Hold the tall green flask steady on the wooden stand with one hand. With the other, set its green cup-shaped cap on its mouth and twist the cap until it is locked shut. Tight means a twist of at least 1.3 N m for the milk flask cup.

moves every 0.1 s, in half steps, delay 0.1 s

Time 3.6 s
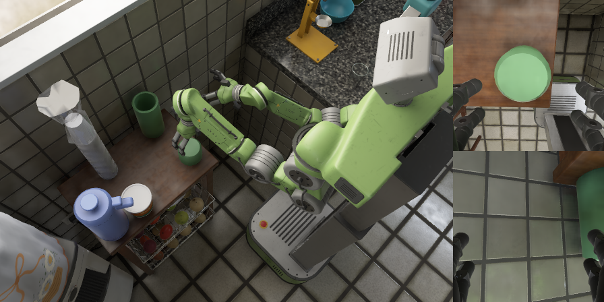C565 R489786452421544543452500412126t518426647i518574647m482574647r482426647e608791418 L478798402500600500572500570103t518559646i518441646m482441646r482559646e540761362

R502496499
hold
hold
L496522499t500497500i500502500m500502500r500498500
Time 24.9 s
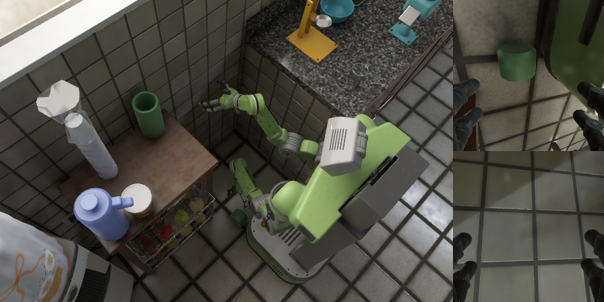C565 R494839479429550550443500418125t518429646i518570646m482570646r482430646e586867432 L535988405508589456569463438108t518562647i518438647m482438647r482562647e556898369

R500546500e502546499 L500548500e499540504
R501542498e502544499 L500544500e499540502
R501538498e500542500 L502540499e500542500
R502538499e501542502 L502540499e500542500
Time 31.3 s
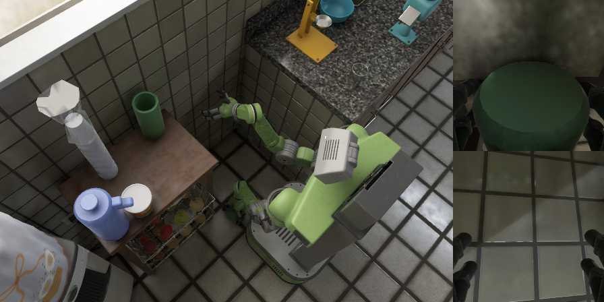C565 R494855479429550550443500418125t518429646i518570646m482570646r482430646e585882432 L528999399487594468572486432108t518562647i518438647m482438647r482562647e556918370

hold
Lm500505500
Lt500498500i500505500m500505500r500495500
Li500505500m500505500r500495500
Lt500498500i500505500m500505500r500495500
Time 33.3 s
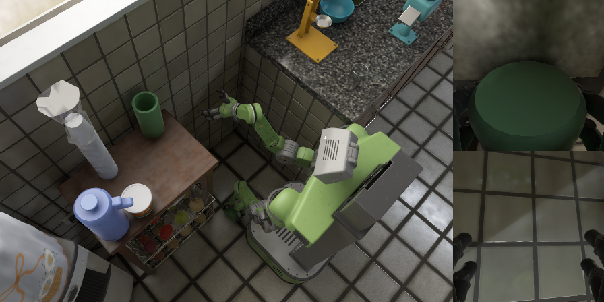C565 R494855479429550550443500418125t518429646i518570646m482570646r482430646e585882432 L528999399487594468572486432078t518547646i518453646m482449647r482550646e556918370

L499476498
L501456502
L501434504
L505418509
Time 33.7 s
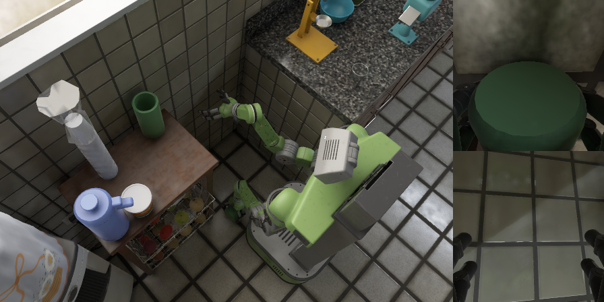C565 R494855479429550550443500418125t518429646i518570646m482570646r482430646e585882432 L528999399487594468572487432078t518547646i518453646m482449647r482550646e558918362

L508412514
L510414522
L513414523
L513422523
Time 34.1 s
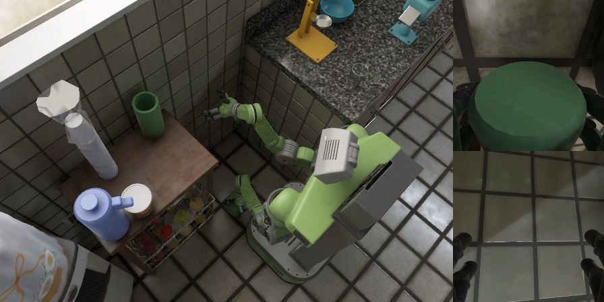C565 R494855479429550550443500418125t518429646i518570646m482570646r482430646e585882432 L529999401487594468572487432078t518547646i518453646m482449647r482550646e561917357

L510436520
L506458515
L504480507
hold
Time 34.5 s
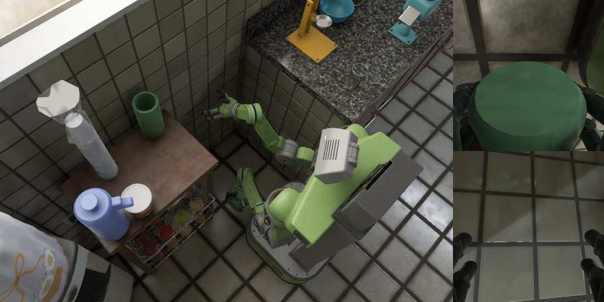C565 R494855479429550550443500418125t518429646i518570646m482570646r482430646e585882432 L532998406487594468572487432078t518547646i518453646m482449647r482550646e562914356

hold
L500498500
hold
R502494499 L500492500
R502486499e501488502 L500486500e500494500
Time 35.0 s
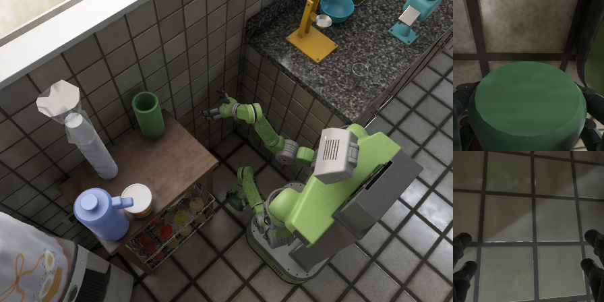C565 R494855479429550550443500418125t518429646i518570646m482570646r482430646e585882432 L532997406487594468572486432078t518547646i518453646m482449647r482550646e562914356

R502476499e502478501 L500478500e500484500
R502470499e502472499 L500472500e499474502
R502466499e500468500 L500466500e501468502
R502460499e498464501 L500460500e500466500
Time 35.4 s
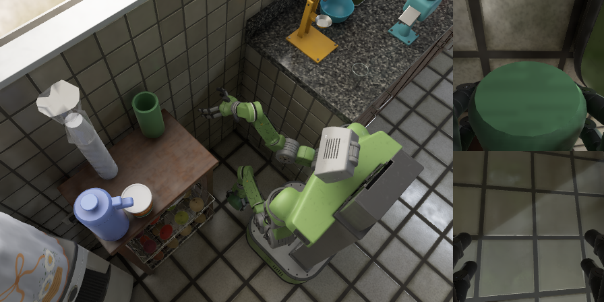C565 R494850479429550550443500418125t518429646i518570646m482570646r482430646e585877432 L532993406487594468572486432078t518547646i518453646m482449647r482550646e562910356

R501454498e497458503 L500454500e499464498
R501454498e496458501 L502454499e500462500
R501458498e499462502 L502460499e501462502
R500462500e501464502 L500464500e499462502
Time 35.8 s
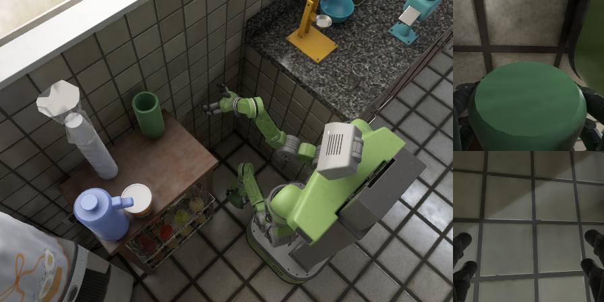C565 R494841479429550550443500418125t518429646i518570646m482570646r482430646e585868432 L532984406487594468572486432078t518547646i518453646m482449647r482550646e562902355

R500462500e501462502 L500462500e499462502
R502460499e501462502 L500460500e501462502
R504460499e501464502 L502462499e501462502
R502458499e501462502 L502460499e501462502
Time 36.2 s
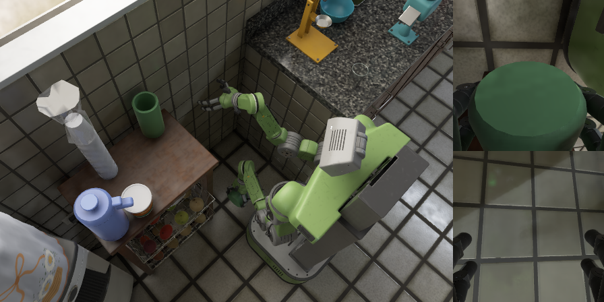C565 R494833479429550550443500418125t518429646i518570646m482570646r482430646e585861432 L532976406487594468572486432078t518547646i518453646m482449647r482550646e562894356

R502460499e501462502 L502460499e500462500
R502462499e500462500 L500460500e499462502
R502462499e500462500 L500462500e499462502
R502460499e500462500 L500460500e499462502
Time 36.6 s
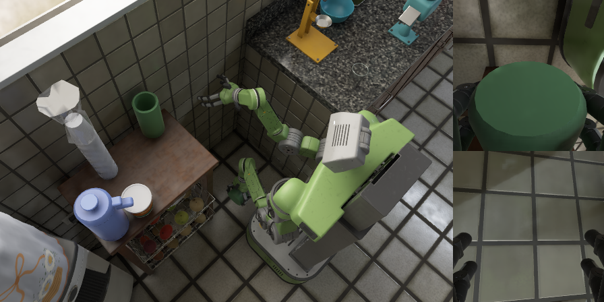C565 R494825479429550550443500418125t518429646i518570646m482570646r482430646e585853432 L532968406487594468572486432078t518547646i518453646m482449647r482550646e562886356

R501462498e500464500 L499464498e499464502
R501462498e500464500 L500462500e501464502
R502464499e501464502 L502464499e499464502
R502460499e501462502 L502460499e501462502
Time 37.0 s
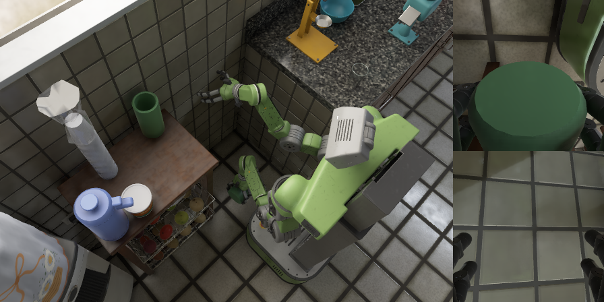C565 R494819479429550550443500418125t518429646i518570646m482570646r482430646e585847432 L532962406487594468572486432078t518547646i518453646m482449647r482550646e562881356

R502458499e501462502 L499460498e500462500
R502460499e501462502 L500460500e499462502
R502462499e501462502 L500462500e499462502
R502462499e501464502 L502462499e499462502
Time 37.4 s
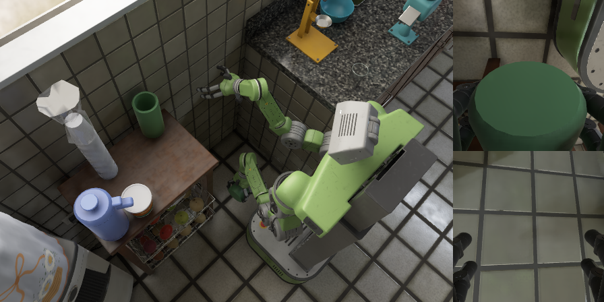C565 R494810479429550550443500418125t518429646i518570646m482570646r482430646e585837432 L532953406487594468572486432078t518547646i518453646m482449647r482550646e562871356

R501460498e500462500 L502460499e501462502
R501462498e500464500 L502462499e499464502
R502462499e501464502 L500464500e499464502
R502462499e501464502 L500462500e499464502
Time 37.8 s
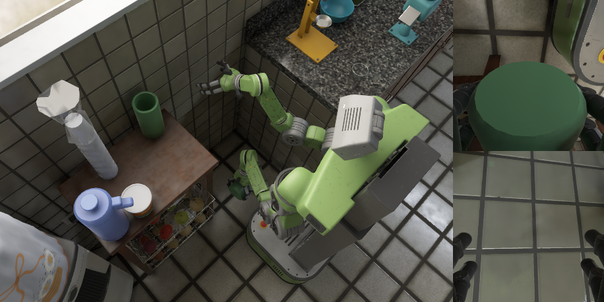C565 R494802479429550550443500418125t518429646i518570646m482570646r482430646e585830432 L532945406487594468572486432078t518547646i518453646m482449647r482550646e562863356

R502462499e501464502 L500462500e499464502
R502464499e501466502 L502464499e499464502
R502462499e501464502 L502462499e501464502
R502462499e501464502 L500462500e499464502
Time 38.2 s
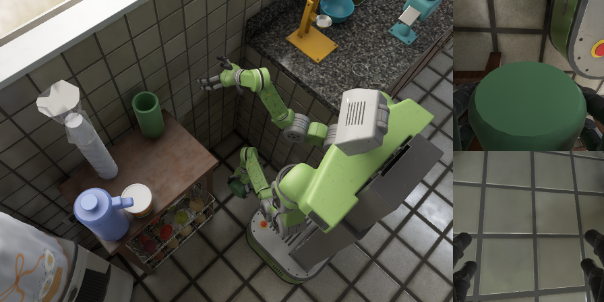C565 R494796479429550550443500418125t518429646i518570646m482570646r482430646e585824432 L532939406487594468572486432078t518547646i518453646m482449647r482550646e562858356

R501460498e500462500 L500462500e499464502
R501464498e500466500 L501464498e499464502
R502462499e501464502 L502462499e501464502
R502462499e501464502 L502462499e501464502
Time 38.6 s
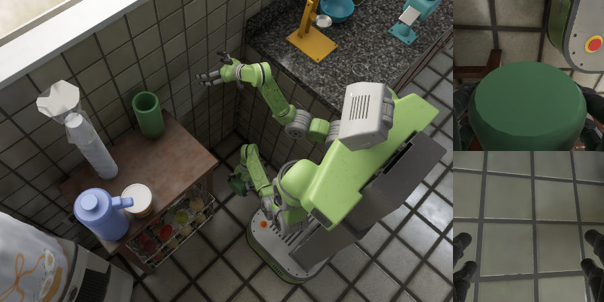C565 R494787479429550550443500418125t518429646i518570646m482570646r482430646e585815432 L532930406487594468572486432078t518547646i518453646m482449647r482550646e562848356

R502460499e499462502 L500460500e499464502
R502464499e501466502 L500464500e499464502
R502464499e501466502 L500466500e499466502
R502464499e501466502 L502464499e499466502
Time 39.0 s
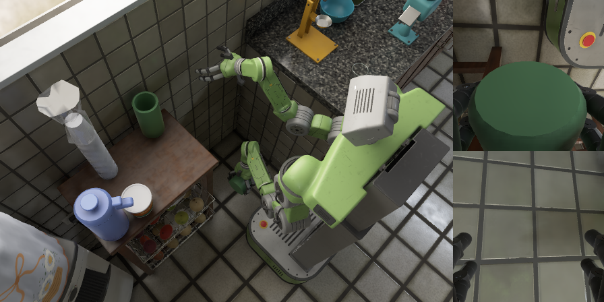C565 R494780480429550550443500418125t518429646i518570646m482570646r482430646e585807432 L532923406487594468572486432078t518547646i518453646m482449647r482550646e562841356

R501462498e500466500 L502464499e500466500
R503464497e500466500 L502464499e499466502
R504466499e501468502 L500466500e499466502
R502464499e501466502 L500464500e499466502
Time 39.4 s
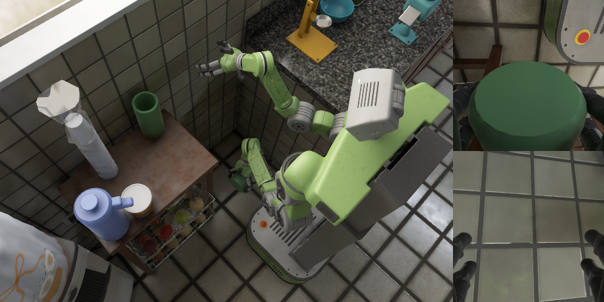C565 R494773479429550550443500418125t518429646i518570646m482570646r482430646e585800432 L532916406487594468572486432078t518547646i518453646m482449647r482550646e562834356

R502464499e501466502 L500464500e501466502
R501464498e501466502 L502464499e501466502
R502464499e501466502 L501464498e501466502
R502464499e501466502 L501464498e501466502
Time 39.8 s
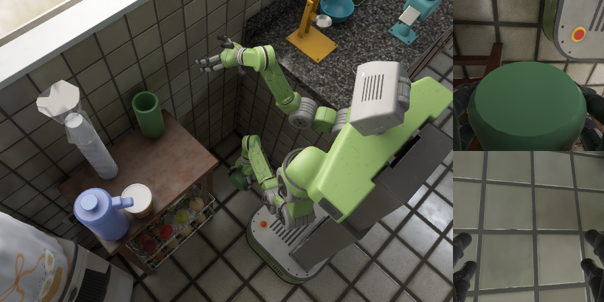C565 R494766479429550550443500418125t518429646i518570646m482570646r482430646e585793432 L532909406487594468572486432078t518547646i518453646m482449647r482550646e562827356

R502464499e501466502 L500464500e499466502
R502466499e501468502 L502466499e499466502
R502466499e501468502 L502468499e499466502
R504470499e502470499 L502472499e499468502
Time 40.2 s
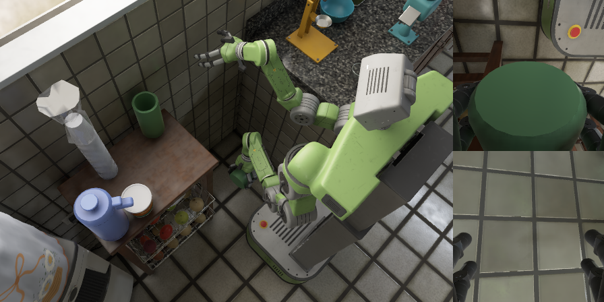C565 R494759480429550550443500418125t518429646i518570646m482570646r482430646e585786432 L532902406487594468572486432078t518547646i518453646m482449647r482550646e562820356

R503476497e504476499 L500476500e498470507
R501484498e504482499 L500482500e499478504
R502492499e502492501 Le499488504
hold
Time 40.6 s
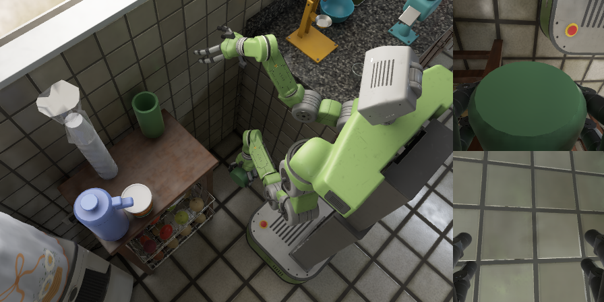C565 R494755479429550550443500418125t518429646i518570646m482570646r482430646e585783432 L532898406487594468572486432078t518547646i518453646m482449647r482550646e562815356

hold
hold
R501494498e498496501 L502496499e499498502
R501484498e498486501 L502484499e500488500
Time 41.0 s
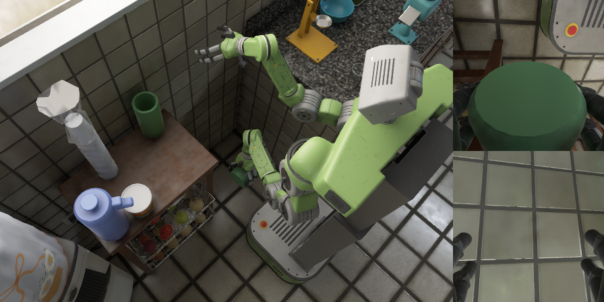C565 R494755480429550550443500418125t518429646i518570646m482570646r482430646e585783432 L531898406487594468572486432078t518547646i518453646m482449647r482550646e562815356

R501468498e499472502 L502468499e500476500
R504454499e497460503 L502456499e499468498
R504456499e497462503 L502456499e500466500
R502462499e497464503 L502462499e501466502
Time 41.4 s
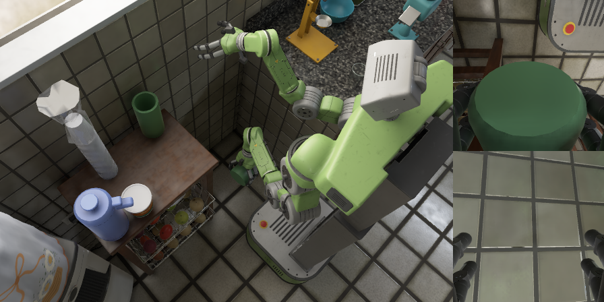C565 R494748479429550550443500418125t518429646i518570646m482570646r482430646e585777432 L532891406487594468572486432078t518547646i518453646m482449647r482550646e562811356

R502466499e499466502 L500466500e499466502
R502466499e501468502 L500468500e499466502
R502466499e501468502 L502466499e499466502
R501470498e502470499 L502470499e499468502
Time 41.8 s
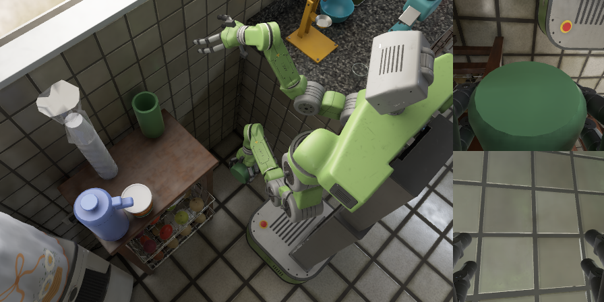C565 R494741480429550550443500418125t518429646i518570646m482570646r482430646e585769432 L532884406487594468572486432078t518547646i518453646m482449647r482550646e562802356

R503482497e506478498 L502482499e498474507
hold
hold
hold
